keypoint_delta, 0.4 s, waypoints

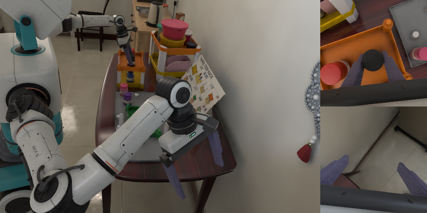R 168 517 429, 41 91 -10, -75 27 -60, 128. L -95 698 1433, 34 94 -3, -8 0 -100, 45. Base. Camera 1626, 7 58 81, 99 -12 0

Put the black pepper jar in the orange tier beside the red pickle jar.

R500499500499502502501501499 L500499500499500484501500516 B500500500
